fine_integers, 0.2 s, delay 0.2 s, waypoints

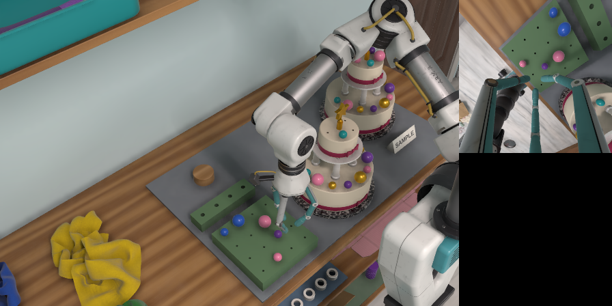R 332 75 146, 0 -1 -100, 37 -93 1, 28, tips 0 -20 200, 18 10 199, -17 10 200. Camera -177 645 1158, 56 -44 -71, -65 -76 -4
33227,7457,14627,30801,5855,-83,2774,0,-2038,20003,1775,1046,19941,-1728,974,19981

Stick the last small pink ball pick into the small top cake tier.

31967,12310,10571,31116,4547,-55,2760,0,-1996,19999,1758,1044,20018,-1740,972,19976
